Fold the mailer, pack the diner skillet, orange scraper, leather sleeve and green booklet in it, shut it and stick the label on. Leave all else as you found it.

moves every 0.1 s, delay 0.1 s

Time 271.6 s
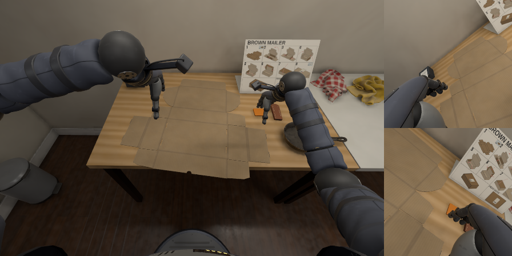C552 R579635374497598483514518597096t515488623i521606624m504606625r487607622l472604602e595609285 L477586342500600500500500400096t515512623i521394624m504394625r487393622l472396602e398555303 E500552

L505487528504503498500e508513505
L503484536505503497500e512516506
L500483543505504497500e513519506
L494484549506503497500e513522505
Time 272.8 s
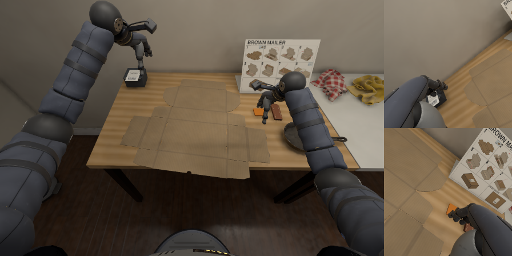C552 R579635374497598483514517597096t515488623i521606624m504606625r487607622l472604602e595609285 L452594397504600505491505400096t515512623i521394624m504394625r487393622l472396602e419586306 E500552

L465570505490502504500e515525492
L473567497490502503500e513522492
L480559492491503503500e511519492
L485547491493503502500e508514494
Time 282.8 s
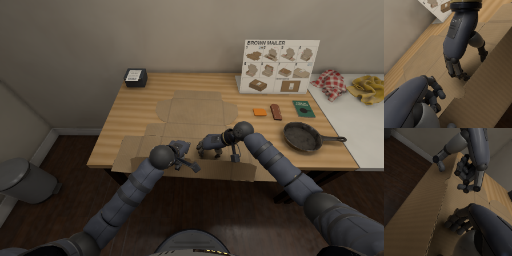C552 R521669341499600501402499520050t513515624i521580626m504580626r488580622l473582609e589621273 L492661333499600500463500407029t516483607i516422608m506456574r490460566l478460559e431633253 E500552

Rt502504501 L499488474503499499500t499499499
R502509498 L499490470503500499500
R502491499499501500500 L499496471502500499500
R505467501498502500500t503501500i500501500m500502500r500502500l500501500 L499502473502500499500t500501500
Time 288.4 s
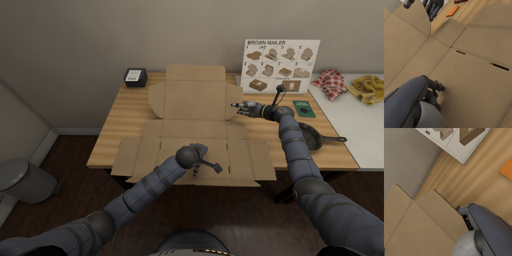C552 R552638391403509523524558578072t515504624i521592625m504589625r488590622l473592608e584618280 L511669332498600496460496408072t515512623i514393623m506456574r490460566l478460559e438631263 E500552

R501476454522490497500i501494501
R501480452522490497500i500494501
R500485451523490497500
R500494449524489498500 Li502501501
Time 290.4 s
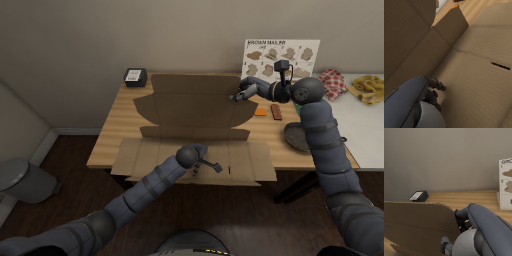C552 R534597360425567501502501600018t517543619i521573625m504577624r487580622l472585609e599613276 L510670332498600496460495408072t515512623i515394623m506456574r490460566l478460559e438631263 E500552

R463476504500501484500t500503499i500497500m500499500
R477487503500500491500t501516493i500483496m500488499r500495500l500498500 Li501506502
R492496503t501517493m500484498l500498500 Li500508502
R500500503t501514494i500486496m500485498r500495500l500498500 Li500510503
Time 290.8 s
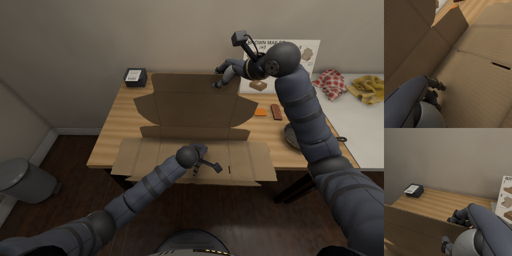C552 R520588361443582502504500600010t517547617i521568624m504574624r487583622l472584609e591603294 L511670332498600496460495408072t515512623i516393623m506456574r490460566l478460559e439631263 E500552

R502500503i499488496m501490498r500495499l500498500 Li500511503
R501500503t501512495i499487496r500495499l500498500 Li501512504
R501500503t501513494i499487496r500495500l500498500 Li501514504
R501500502t502514493i500486496m500492498r500496500l500498500
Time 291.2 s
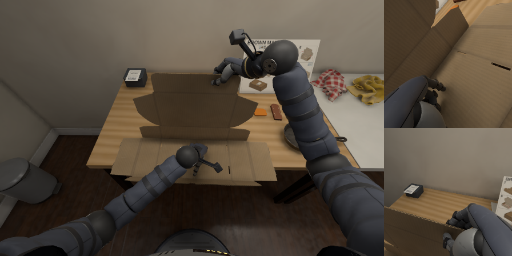C552 R520588363443582502503500600000t517551617i521564624m504564624r487575621l472581609e590602294 L511669332498600496460495408071t515512623i515395624m506456574r490460566l478460559e438631263 E500552

R500500502t502515492r500496500l500498500
R500500503i500485495m500491498r500496500l500498500
R500501503t502516491i499484494m500491497r500496500l500498500
Rm500490496r500497500l500498500
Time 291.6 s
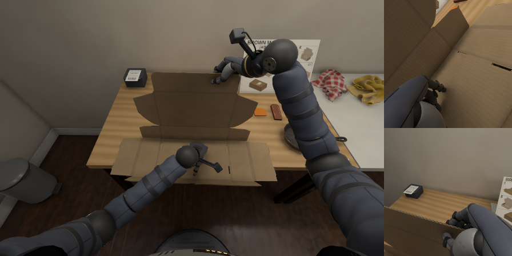C552 R520588364443582502503500600000t518551618i521564624m504564625r487570621l472578609e589602295 L511669332498600496460496408070t515512623i515397625m506456574r490460566l478460559e438631263 E500552

Rr500496499l500498500
hold
Rr500497500l500498500
hold
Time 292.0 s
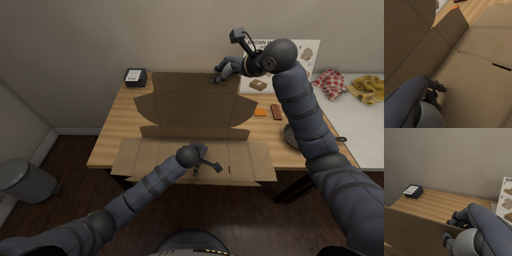C552 R520588364443582502503500600000t518551618i521563624m504563625r487566620l472576609e589602295 L511669332498600496460496408070t515512623i515397625m506456574r490460566l478460559e438631263 E500552

hold
Rt501517490r500497500l500498500
hold
hold
Rt502517490r500497499l500498500
hold
hold
Rm501490496l500498500
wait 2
Rl500498500
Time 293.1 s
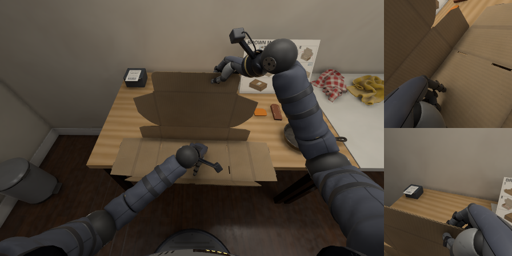C552 R520588364443582502503499600000t518551618i521563624m504563625r487563621l472570609e589602295 L511669332498600496460496408070t515512623i515397625m506456574r490460566l478460559e438631263 E500552

hold
hold
Rr501498500l501498500
hold
hold
Rt501518489m500489496r500497499l500498500
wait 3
Rt502518489l500498500
hold
hold
Rl500498500
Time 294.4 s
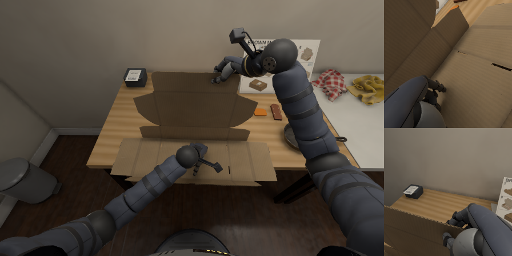C552 R520588364443582502503499600000t518552618i521564624m504563625r488563621l473564609e590602295 L511669332498600496460496408070t515512623i515397625m506456574r490460566l478460559e438631263 E500552

hold
hold
hold
hold
hold
hold
hold
hold
hold
hold
Rt502519488m500488495r500498500l500498500
hold
hold
R500501500
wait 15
Rt501520488i500484495r500497499l501498500
hold
hold
hold
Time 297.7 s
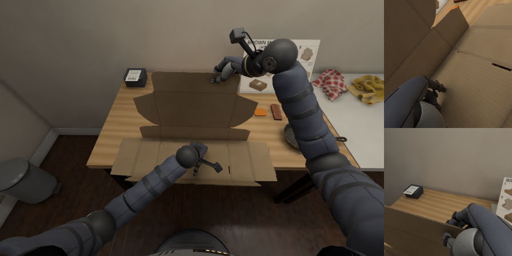C552 R520588364443582502503499600000t517552618i521563625m504563625r487563621l472562609e590602295 L511669332498600496460496408070t515512623i515397625m506456574r490460566l478460559e438631263 E500552

hold
hold
hold
hold
hold
hold
hold
hold
hold
Rt501521486m502487494l500498499
hold
hold
hold
hold
hold
hold
hold
hold
hold
hold
hold
hold
Rt502521486m500487494r501498500l500499500
hold
hold
hold
hold
hold
hold
hold
hold
hold
hold
hold
Rr500497499l501499500
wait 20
Rt502522485m500486493l500499500
hold
R500501499
R500502497
R500503497 Li502511503
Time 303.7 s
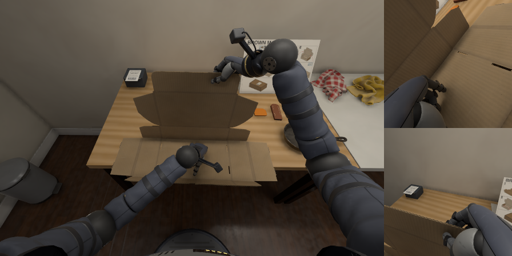C552 R520588364443582502503499600000t518552618i521564625m504563625r488563622l473563610e590602295 L511669332498600496460496408070t515512623i515397625m506456574r490460566l478460559e438631263 E500552

R500503497499501499500
R500504497
R500504497 L497500498i501511502
L490480498
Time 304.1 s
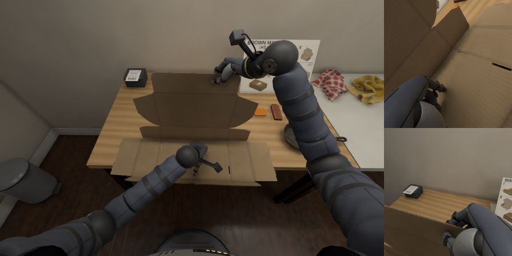C552 R520588363443582503504499600000t518552618i521564625m504563625r488563622l473563610e590602294 L511669332498600496460496408070t515512623i516397625m506456574r490460566l478460559e438631263 E500552

R500504500498501500500 L482460501498499501500i500507501e485493514
L472455506499497499500i499492499e478490515
L462464508499496498500i499488497
L452474511498494497500i499489497
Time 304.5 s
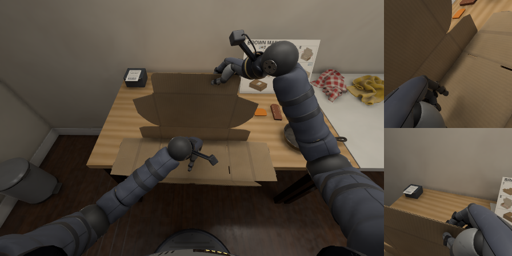C552 R520588362443582503504499600000t518552618i521563625m504563625r488563622l473563610e590603294 L503656332498600494462494408066t515512623i516406627m506456574r490460566l478460559e432629267 E500552

L446480513498492497500
L444483513499491496500
L444484514500492496500
L444484514499492497500
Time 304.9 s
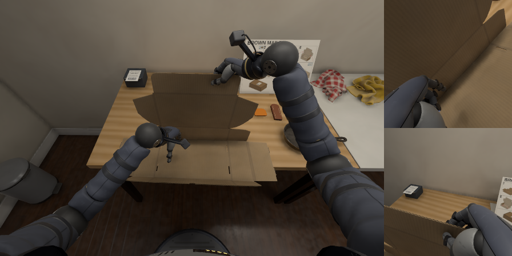C552 R520588362443582503504499600000t518552618i521563625m504563625r488563622l473563610e590603294 L481646337504600493472494404071t515512623i515395624m506456574r490460566l478460559e418626265 E500552

L444484514499492497500
L444484514499492496500
L449485512499492496500
L470491507
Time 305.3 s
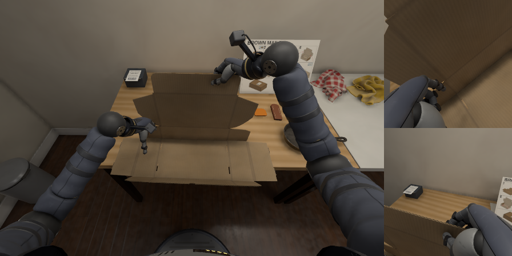C552 R520588362443582503504499600000t518552618i521563625m504563625r488563622l473563610e590603294 L456639343511599493483495402071t515512623i515395624m506456574r490460566l478460559e405621262 E500552

hold
hold
L501500501
hold
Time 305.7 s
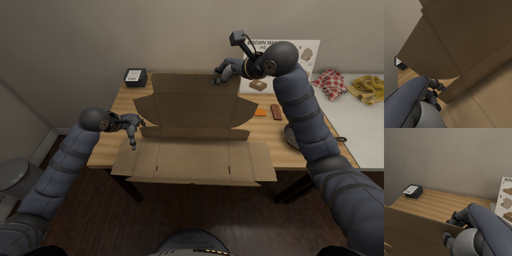C552 R520588362443582503504499600000t518552618i521563625m504563625r488563622l473563610e590603294 L449636345513599493487494401071t515512623i515395624m506456574r490460566l478460559e401619261 E500552

hold
hold
L501501501
hold
hold
hold
hold
hold
hold
hold
hold
hold
hold
hold
hold
hold
hold
Rt502523484l499499500
hold
hold
hold
hold
hold
hold
hold
hold
hold
hold
hold
hold
hold
hold
hold
Rm501485493l501499500
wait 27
Le511508498
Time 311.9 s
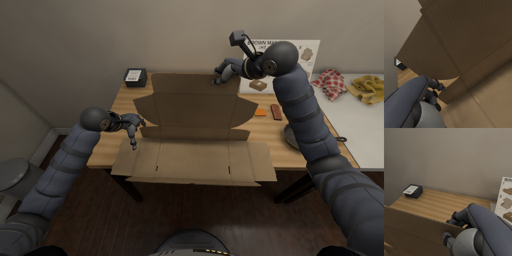C552 R520588362443582503504499600000t518552617i521564625m504563625r488563622l473563610e590603294 L449637345513599493487494401071t515512623i515395624m506456574r490460566l478460559e401619261 E500552

Le524517496
Le531519496
Le533518497
Le535516498
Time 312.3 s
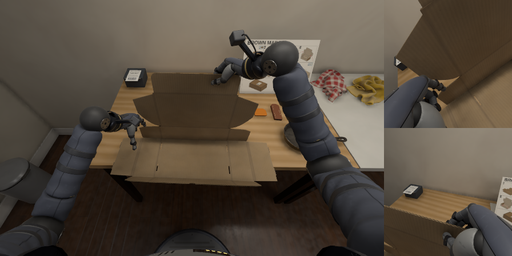C552 R520588362443582503504499600000t518552617i521564625m504563625r488563622l473563610e590603294 L449636345513599493487495401071t515512623i515395624m506456574r490460566l478460559e410624260 E500552

Le532513499
hold
hold
hold
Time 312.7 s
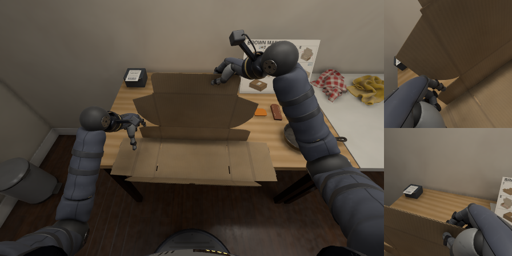C552 R520588362443582503504499600000t518552617i521564625m504563625r488563622l473563610e590603294 L449636345513599493487494401071t515512623i515395624m506456574r490460566l478460559e422629259 E500552

hold
hold
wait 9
L484506500
L470512504
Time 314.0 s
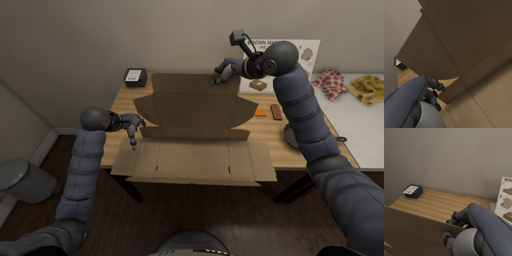C552 R520588362443582503504499600000t518552617i521564625m504563625r488563622l473563610e590603294 L449636345513599493487494401071t515512623i515395624m506456574r490460566l478460559e421629259 E500552

L475514520498499499500
L489515536497499498500
R500504501 L498517537498500498500
L500521526499500499500
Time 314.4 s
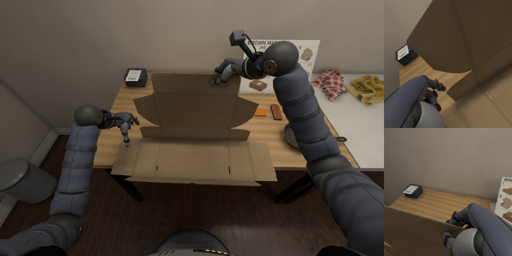C552 R520588362443582503504499600000t518552617i521564625m504563625r488563622l473563610e590603294 L440642353515598490488492401071t515512623i515395624m506456574r490460566l478460559e419627264 E500552

L501524512
L502525498e507506491
L504517479502502502500e503511475
L505506464504503505500
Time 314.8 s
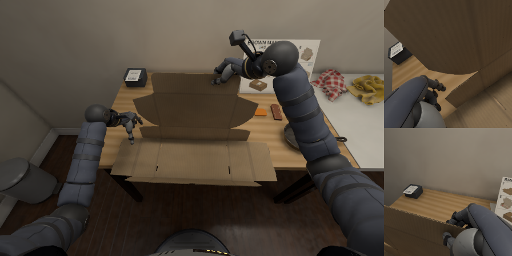C552 R520588362443582503504499600000t518552617i521564625m504563625r488563622l473563610e590603294 L440653358515598489487491401071t515512623i515395624m506456574r490460566l478460559e421628262 E500552

L509501458506504508500
L516500459506505509500
L524500464505505507500
L531501471504505505500
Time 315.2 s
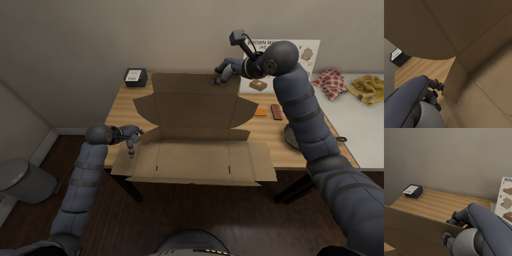C552 R520588362443582503504499600000t518552617i521564625m504563625r488563622l473563610e590603294 L445653341503600498482498402072t515512623i515394623m506456574r490460566l478460559e420632244 E500552

L537501481502505503500
L541500490500504501500
L542500500
L541501510e515501521
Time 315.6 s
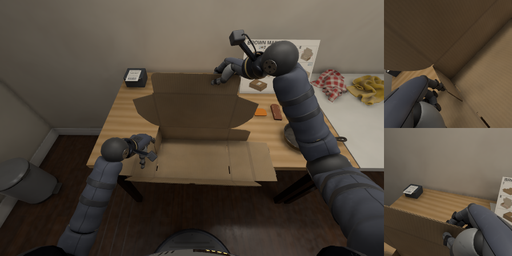C552 R520588362443582503504499600000t518552617i521564625m504563625r488563622l473563610e590603294 L459653334500600501476500403072t515512623i515394623m506456574r490460566l478460559e426634241 E500552

L538502519i501501500e508497530
L533502526i501501500e504494536
L526502529i501501500e498491539
L515501526i501501501e497491531
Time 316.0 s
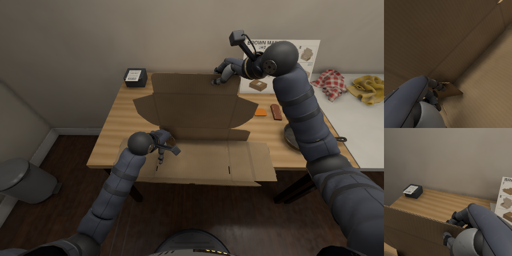C552 R520588362443582503504499600000t518552617i521564625m504563625r488563622l473563610e590603294 L475654341500600500476500403071t515512623i515397624m506456574r490460566l478460559e431633253 E500552

L499500502i501502501e492497504
L485498476i500503501
L472498467i500503501
L466498472i500501500
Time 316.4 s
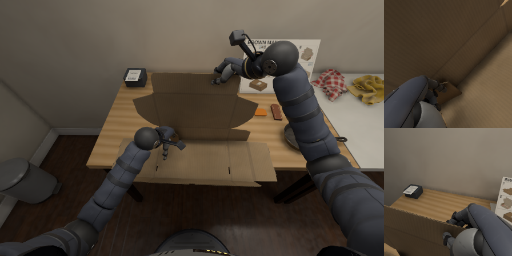C552 R520588362443582503504499600000t518552617i521564625m504563625r488563622l473563610e590603294 L476654342500600500476500403069t515512623i516399625m506456574r490460566l478460559e426631256 E500552

L465500483i499496499
L465500492i499494498
L467500499
L472498502499499500500
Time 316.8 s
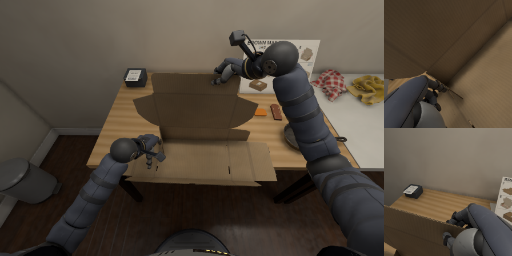C552 R520588362443582503504499600000t518552617i521564625m504563625r488563622l473563610e590603294 L459653333500600500476500403071t515512623i515396624m506456574r490460566l478460559e411628244 E500552

L482488503i500499500
Rt501523484i498483494m501485492l499499500 L492477502500499500500
L497471502
L498472502
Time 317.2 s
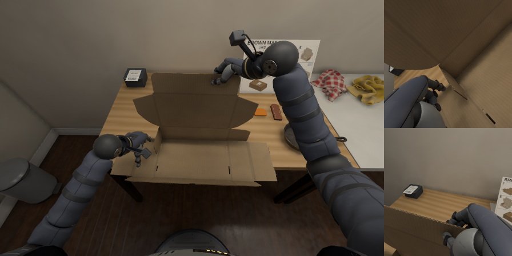C552 R520588362443582503504499600000t518552617i521564625m504563625r488563622l473563610e590603294 L453648334500600500477500403072t515512623i515394624m506456574r490460566l478460559e408627246 E500552

L498483501
hold
L500500501
hold
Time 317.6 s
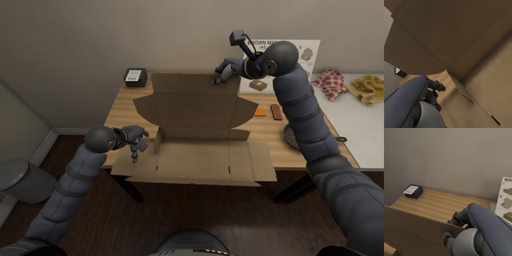C552 R520588362443582503504499600000t517552617i519564625m504563624r488563622l472563610e590603294 L452641334500600500477500403072t515512623i515394624m506456574r490460566l478460559e407626249 E500552

L500500500500501500500t500497501i500504501
L498499495501505500500t500489501i500511501
L496499490503510499500i500512501
L495498487504513499500t500489500i500513495
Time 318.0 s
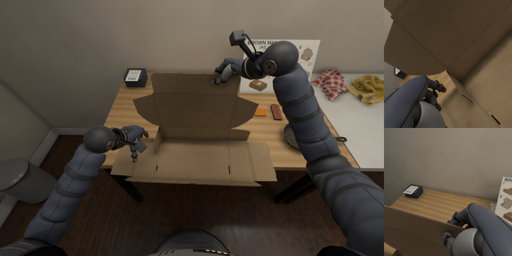C552 R520588362443582503504499600000t517552617i519564625m504563624r488563622l472563610e590603294 L451640333500600501474501403065t515508624i515400625m506456574r490460566l478460559e406625248 E500552

Ri501484494l501500500 L494499487504513499500t500491495i500513487
L494500486503512498500t500489489i501513483
L494504483502512498500t500488483i500504492
L494509478502512498500t500492489i500502496
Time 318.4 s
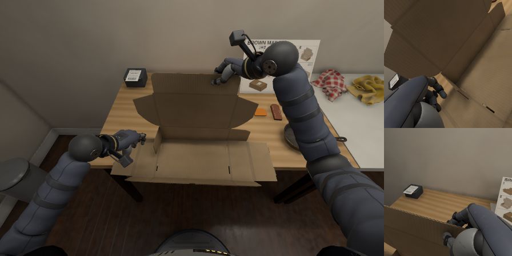C552 R520588362443582503504499600000t517552617i521564625m505563624r488563622l473563610e590603294 L449640328503600506456507410040t516493620i516420613m506456574r490460566l478460559e397621240 E500552

L494514473502510498500t500494498i501506497m500500499r500500499l501500499
Rr500498500l500498499 L494518468502509499500t500500499i501502497m501500500r500499500l501501500
L494520466502509499500t500498499i500502500m500500499r500500499
L494521466502509498500t500500496i499497500m500500501r500500501
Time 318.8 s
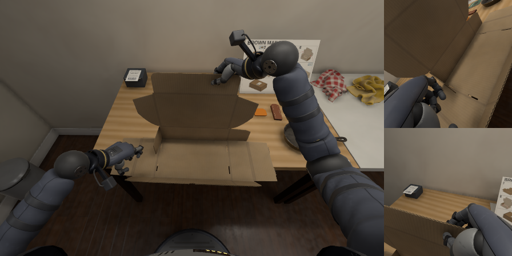C552 R520588362443582503504499600000t518552617i521564625m505563624r488563622l473563610e590603294 L447645316506599509442511419029t516484611i516425607m506456574r490460566l479461559e390614226 E500552

Rr500496499l500499500 L494522469502509499500e490479469
L497522486i500499499
L500522505500502500500
L502523515
